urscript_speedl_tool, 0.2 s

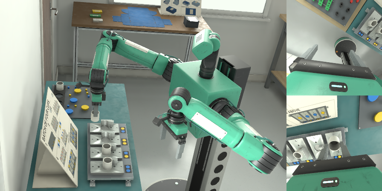R -119 1089 1612, 0 100 1, -13 -1 99, 41. L 208 892 1138, 0 100 0, -45 0 89, 110. Camera 1228, 6 51 86, 99 -12 0

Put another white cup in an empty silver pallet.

speedl(in_tool([-0.099, -0.203, -0.037, 0.01, -0.01, 0.00]), a=5) # right
rq_move(183) # right
speedl(in_tool([0.000, -0.002, 0.001, 0.00, 0.00, 0.00]), a=5) # left
rq_move(0) # left
